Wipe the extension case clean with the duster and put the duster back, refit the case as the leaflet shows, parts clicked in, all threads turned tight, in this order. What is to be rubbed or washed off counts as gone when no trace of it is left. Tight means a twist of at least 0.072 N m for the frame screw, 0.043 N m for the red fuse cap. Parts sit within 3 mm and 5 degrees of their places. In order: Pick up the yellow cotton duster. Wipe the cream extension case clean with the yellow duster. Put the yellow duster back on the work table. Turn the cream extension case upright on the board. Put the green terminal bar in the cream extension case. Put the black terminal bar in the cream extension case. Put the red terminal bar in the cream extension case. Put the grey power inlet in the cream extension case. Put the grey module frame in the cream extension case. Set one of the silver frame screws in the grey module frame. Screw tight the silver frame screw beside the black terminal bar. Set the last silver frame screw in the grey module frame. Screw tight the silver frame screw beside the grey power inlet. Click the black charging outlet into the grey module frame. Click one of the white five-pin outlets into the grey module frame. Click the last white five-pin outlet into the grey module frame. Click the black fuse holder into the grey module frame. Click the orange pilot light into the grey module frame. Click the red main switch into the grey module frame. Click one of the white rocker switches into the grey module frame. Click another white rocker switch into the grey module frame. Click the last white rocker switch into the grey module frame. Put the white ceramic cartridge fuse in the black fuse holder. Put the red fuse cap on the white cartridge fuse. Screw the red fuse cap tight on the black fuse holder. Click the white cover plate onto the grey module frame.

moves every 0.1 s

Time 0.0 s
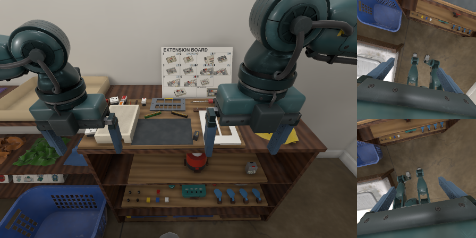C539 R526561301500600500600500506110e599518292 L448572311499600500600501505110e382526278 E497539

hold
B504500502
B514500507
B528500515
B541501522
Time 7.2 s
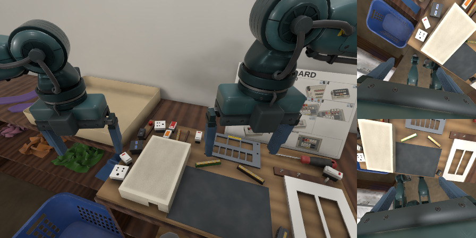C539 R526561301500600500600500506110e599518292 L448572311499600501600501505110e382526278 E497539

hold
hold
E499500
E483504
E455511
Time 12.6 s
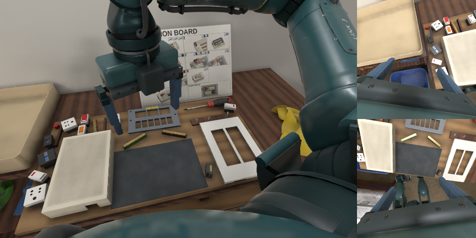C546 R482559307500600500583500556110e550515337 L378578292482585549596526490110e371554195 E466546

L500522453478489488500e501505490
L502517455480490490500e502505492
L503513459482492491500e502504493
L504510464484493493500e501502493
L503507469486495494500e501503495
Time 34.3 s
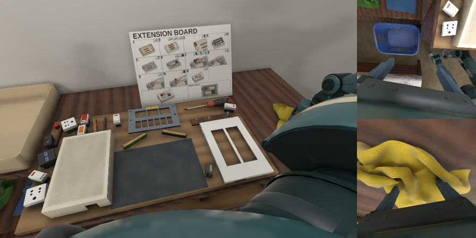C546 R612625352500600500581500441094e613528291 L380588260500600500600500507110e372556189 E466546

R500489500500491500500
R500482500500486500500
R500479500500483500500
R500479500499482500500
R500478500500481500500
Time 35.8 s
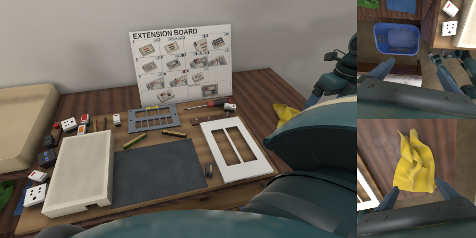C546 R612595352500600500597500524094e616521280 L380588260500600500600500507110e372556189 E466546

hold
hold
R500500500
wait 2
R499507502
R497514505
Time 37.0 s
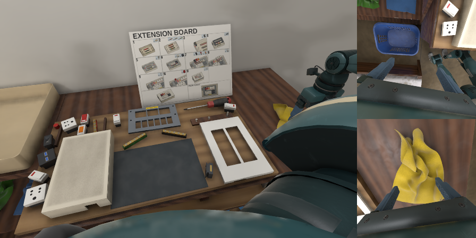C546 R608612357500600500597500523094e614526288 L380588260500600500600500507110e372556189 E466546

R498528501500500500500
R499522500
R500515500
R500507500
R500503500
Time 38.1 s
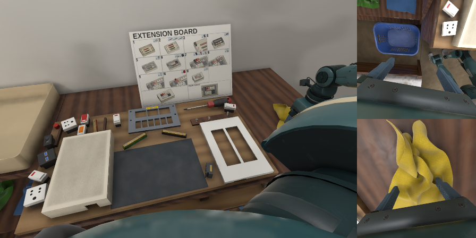C546 R608622357500600500597500523094e612528293 L380588260500600500600500507110e372556189 E466546

R499506500
R500506500
R501506500
R500506500
R500506500
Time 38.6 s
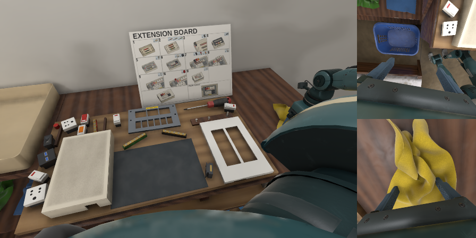C546 R608625357500600500597500523094e612529294 L380588260500600500600500507110e372556189 E466546

R500506500
R500500500
hold
hold
hold
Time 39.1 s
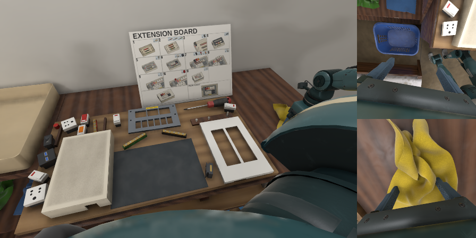C546 R608625357500600500597500523094e612529295 L380588260500600500600500507110e372556189 E466546

hold
hold
R500500500500500500460
R500500500500500500490
R500500500500500500490
R500500500500500500490
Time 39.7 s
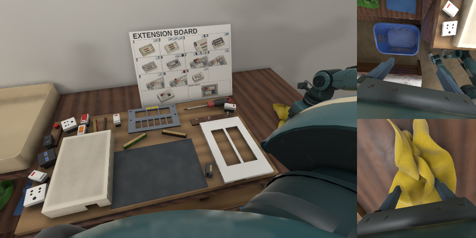C546 R608625357500600500597500523083e612529294 L380588260500600500600500507110e372556189 E466546

R500500500500500500490
R500500500500500500490
R500500500500500500490
R500500500500500500490
R500500500500500500490
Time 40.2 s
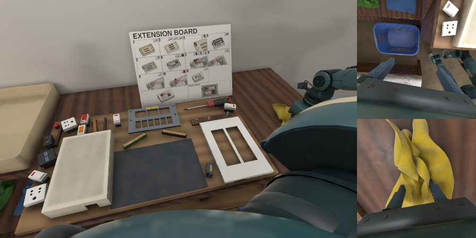C546 R608625357500600500597500523055e612529294 L380588260500600500600500507110e372556189 E466546

R500500500500500500490
R500500500500500500490
R500500500500500500490
R500500500500500500490
R500500500500500500490
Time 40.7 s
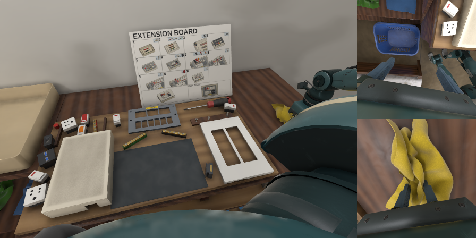C546 R608625357500600500597500523033e612529294 L380588260500600500600500507110e372556189 E466546

R500500500500500500490
R500500500500500500490
R500500500500500500490
R500501500500500500493
R500501500500500500493
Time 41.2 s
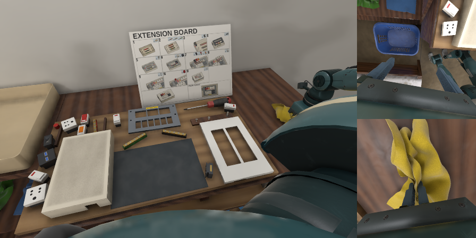C546 R608625357500600500597500523006e612529294 L380588260500600500600500507110e372556189 E466546

hold
R500500500500500500495
hold
hold
hold
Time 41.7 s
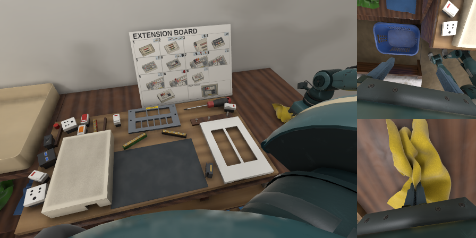C546 R608625357500600500597500523003e612529294 L380588260500600500600500507110e372556189 E466546

R501491500
R501480500
R500465500
R499455500
R500447501
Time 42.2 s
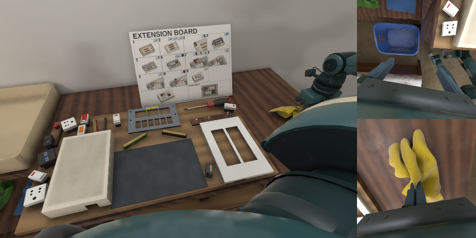C546 R608610357500600500597500523003e614526289 L380588260500600500600500507110e372556189 E466546

R500444501
R500443501
R499444500
R493445498e502497491
R484450494e501496493
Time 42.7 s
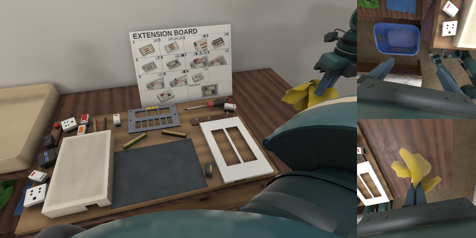C546 R606580357500600501597500524003e615521283 L380588260500600500600500507110e372556189 E466546

R468465489500500501500e501496493
R455481484
R447492482501500502500
R445498481501500503500
R444501481
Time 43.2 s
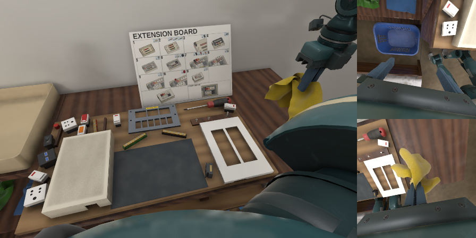C546 R582572348498600502597502524003e615519279 L380588260500600500600500507110e372556189 E466546

R444501481500500503500
R444501481500500503500
R445501480501500503500
R445501480e495511523
R444501481500500502500e494516530
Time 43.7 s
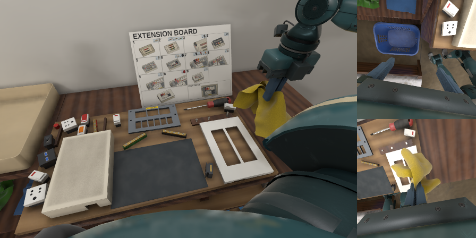C546 R554573338495600503597504523003e614522286 L380588260500600500600500507110e372556189 E466546

R444500482500500503500e489520537
R445500481501500503500
R445500481501500503500
R445501481
R445501481500500502500
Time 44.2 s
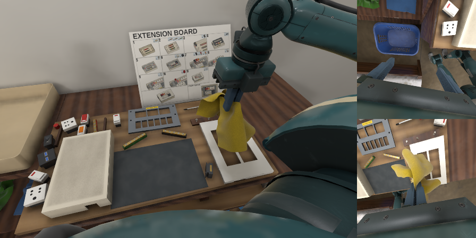C546 R525573328492600504597507524003e603535309 L380588260500600500600500507110e372556189 E466546

R445500481501500503500
R445499481501500503500e443526546
R445500480500500503500e440515540
R444500480500500502500e440498534
R445500481501500502500e443489528
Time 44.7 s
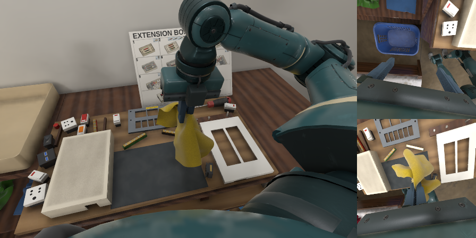C546 R496573318489599505597510524003e574546333 L380588260500600500600500507110e372556189 E466546

R445499481501500503500e443483521
R445500480e441488516
R445499480500500503500e439491510
R445500480500500503500e440497505
R445500481500500503500e442498500
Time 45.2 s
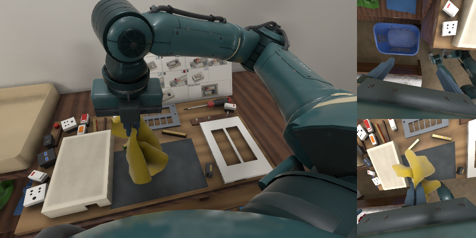C546 R468572307485599507596513524003e542540340 L380588260500600500600500507110e372556189 E466546

R445500481500500503500e443497495
R445500481
R445502480501500503500
R448508479
R454517478500500503500
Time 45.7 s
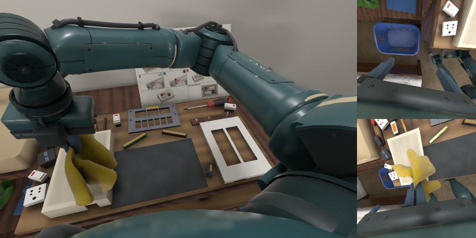C546 R441574297483598508596515524003e513539335 L380588260500600500600500507110e372556189 E466546

R471532478
R489545480
R501551482
R505548484e500524496
R505540488
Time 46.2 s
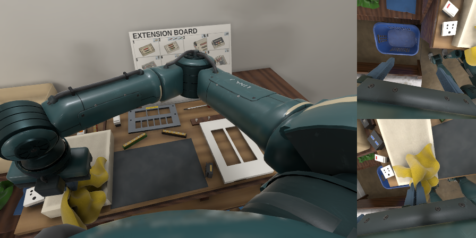C546 R437597287481598508596516524003e505550330 L380588260500600500600500507110e372556189 E466546

R503531492
R502524496
R501518499
R500510500
R500504500
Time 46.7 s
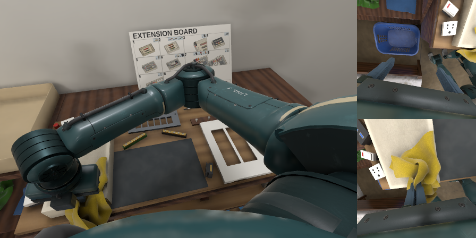C546 R437607286481598508596517524003e506556329 L380588260500600500600500507110e372556189 E466546

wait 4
R500502500
R506503502
R522504507
R529504518
R514504536
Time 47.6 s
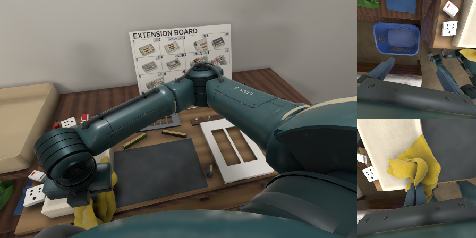C546 R444608289481598508596517524003e513557332 L380588260500600500600500507110e372556189 E466546

R495504551
R487505557
R487505559501500500500
R487504560
R486504560501500500500
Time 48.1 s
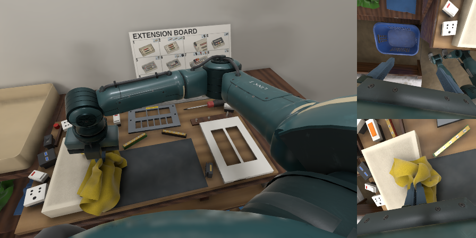C546 R440608317481598507596517524003e522555336 L380588260500600500600500507110e372556189 E466546

R486504559
R484504549
R480503526
R481503497
R493503467
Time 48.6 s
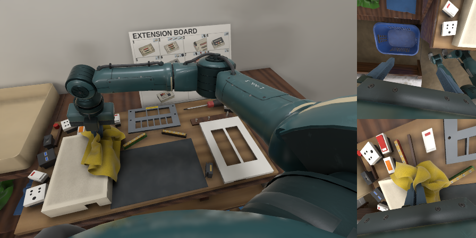C546 R431608334481598508596517524003e517554334 L380588260500600500600500507110e372556189 E466546

R506503448
R512503441
R513503441
R513504440
R514504440
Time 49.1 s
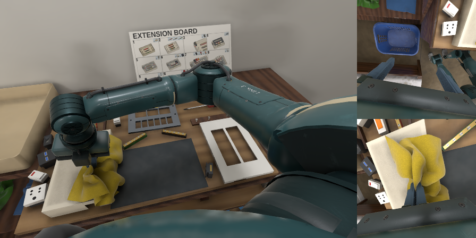C546 R436608307480598509596517524003e515558333 L380588260500600500600500507110e372556189 E466546

R514504440
R508504448
R494504466
R482504493
R480504525
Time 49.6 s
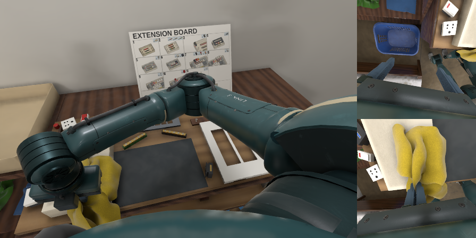C546 R436608287482598508596516524003e506561328 L380588260500600500600500507110e372556189 E466546

R483503549
R486503559
R487503560
R487503560
R486503560
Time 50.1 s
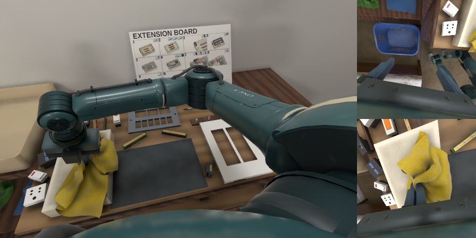C546 R429608314481598507596517524003e511558331 L380588260500600500600500507110e372556189 E466546

R486503560
R485503550
R480503526
R481503497
R493503468
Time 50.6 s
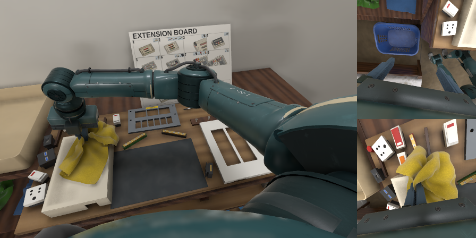C546 R420608332481598508596517524003e506556329 L380588260500600500600500507110e372556189 E466546

R506502449
R512503441
R513503441
R513503440
R514503440
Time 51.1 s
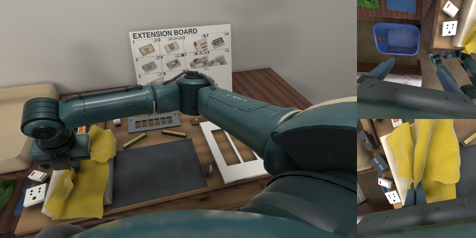C546 R425608304481598509596517524003e506561327 L380588260500600500600500507110e372556189 E466546

R514504440
R508504448
R493503467
R482503493
R481503524
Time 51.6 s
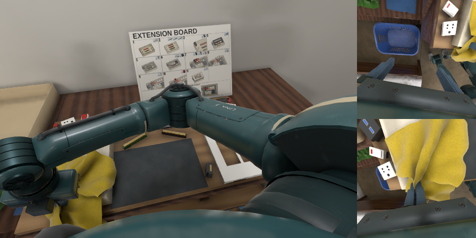C546 R425609285481598508596516524003e498564321 L380588260500600500600500507110e372556189 E466546

R484503547
R486503559
R486503561
R486503560
R486503559
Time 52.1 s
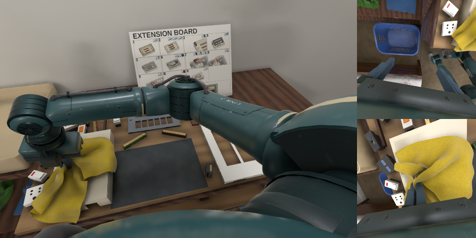C546 R418608312481598507596517524003e501561324 L380588260500600500600500507110e372556189 E466546

R487503559
R485503550
R480503526
R481503497
R492503468
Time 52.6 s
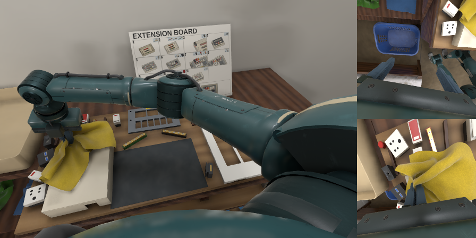C546 R409608329481598508596517524003e495557321 L380588260500600500600500507110e372556189 E466546

R505502449
R513503441
R514503441
R514503440
R513503440
